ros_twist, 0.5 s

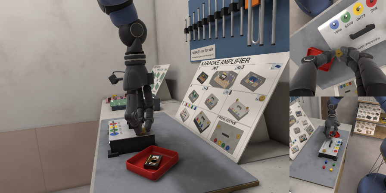R 631 -153 85, 0 0 -100, 75 66 0, 11, tips 0 -17 176, 15 16 178, -15 17 178. Base. Camera 419 -614 252, 45 88 -16, 88 -46 -7

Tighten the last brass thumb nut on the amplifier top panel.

twist: {linear: {x: -0.001, y: 0.001, z: 0.001}, angular: {x: 0.01, y: 0.00, z: -0.62}}
gripper: {position: 0.020}
thumb: {thumb_x: 0.000, thumb_y: -0.024, thumb_z: 0.006}
index: {index_x: 0.000, index_y: 0.023, index_z: 0.005}
middle: {middle_x: 0.000, middle_y: 0.023, middle_z: 0.005}
cmd_vel: {linear: {x: 0.000, y: 0.000}, angular: {z: 0.000}}
